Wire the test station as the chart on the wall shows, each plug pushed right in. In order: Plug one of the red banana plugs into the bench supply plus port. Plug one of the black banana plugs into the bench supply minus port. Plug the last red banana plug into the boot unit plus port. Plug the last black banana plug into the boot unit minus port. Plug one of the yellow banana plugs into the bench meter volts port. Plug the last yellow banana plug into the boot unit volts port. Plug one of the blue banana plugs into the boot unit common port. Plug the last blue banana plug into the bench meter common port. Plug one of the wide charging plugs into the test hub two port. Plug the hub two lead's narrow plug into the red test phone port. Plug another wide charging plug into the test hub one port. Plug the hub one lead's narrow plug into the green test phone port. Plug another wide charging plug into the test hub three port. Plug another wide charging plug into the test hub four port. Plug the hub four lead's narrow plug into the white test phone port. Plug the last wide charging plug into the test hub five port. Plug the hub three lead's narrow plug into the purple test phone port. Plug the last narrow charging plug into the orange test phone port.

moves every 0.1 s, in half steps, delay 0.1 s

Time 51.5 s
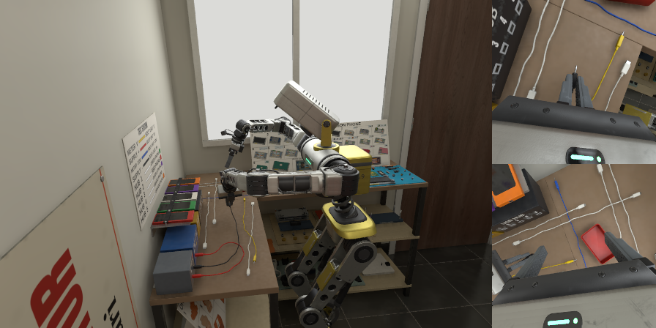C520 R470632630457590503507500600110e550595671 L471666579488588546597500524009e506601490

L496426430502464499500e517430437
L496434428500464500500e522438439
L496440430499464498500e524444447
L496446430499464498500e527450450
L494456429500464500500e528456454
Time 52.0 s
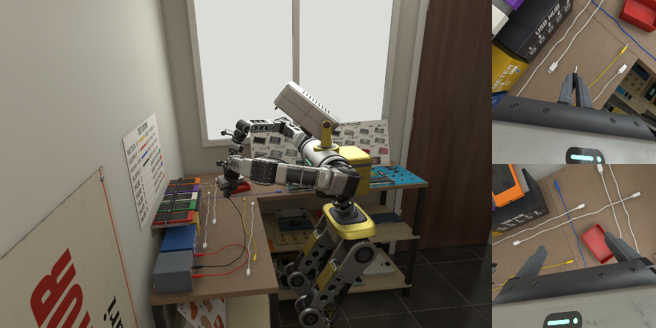C520 R470632630457590503507500600110e550595671 L470647561474588541585500553009e511584474

L494462429500464500500
L494470429499464498500
L493480427498464499500
L491492428498466501500
L492502429500466500500e525484465
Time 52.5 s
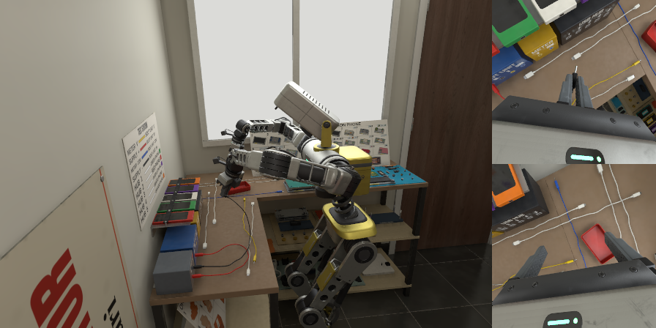C520 R470632630457590503507500600110e550595671 L469637542463588530562500578009e519575461

L492516429500464500500
L491530428500464500500
L491548428499464498500
L489562428499464498500
L487572429498464501500e501522481
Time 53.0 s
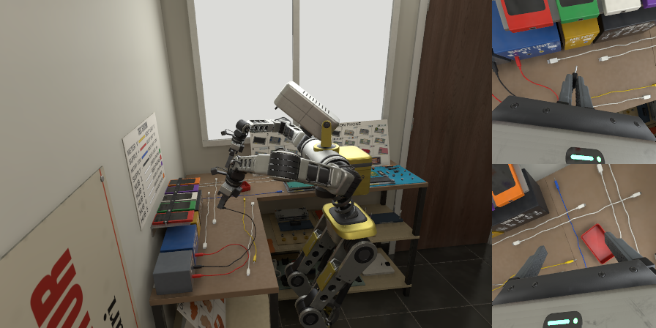C520 R470632630457590503507500600110e550595671 L467643523455588516534499594009e524574453

L487574429498464501500e497526484
L484574432500466500500e496534485
L478572433500468500500e494536487
L465564446500474500500e489550491
L455552459500482500500e486552496
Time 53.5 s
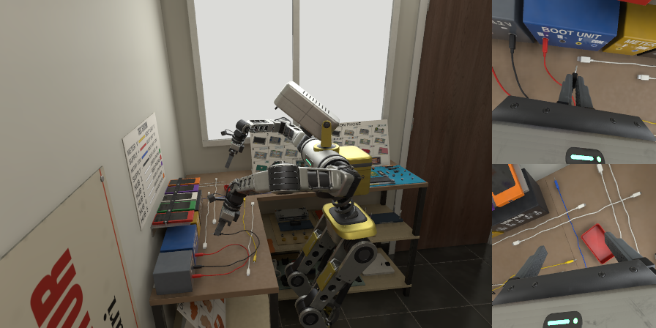C520 R470632630457590503507500600110e550595671 L463663504453588501502500600009e523583449

L451536475500490500500
L455520488
L472506498499498502500
hold
L500498500500500500500
